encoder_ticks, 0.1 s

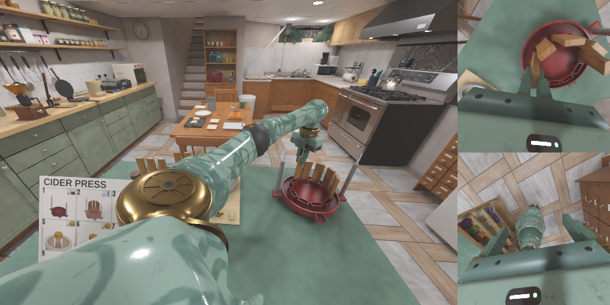R joints 151 93 -120 131 -129 142 -159, 298 -395 270, 0 1 -100, -57 -82 -1, 110. L joints 86 48 -60 40 110 -122 44, 564 538 166, 0 0 -100, 24 -97 0, 11. Torso joints 343. Base. Head 72 31. Camera 93 86 553, 27 81 -51, 95 -31 0
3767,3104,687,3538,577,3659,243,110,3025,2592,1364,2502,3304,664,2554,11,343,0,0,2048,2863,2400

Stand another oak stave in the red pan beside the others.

3767,3104,687,3538,577,3659,243,110,3024,2594,1365,2505,3305,664,2554,0,343,0,0,2048,2863,2400
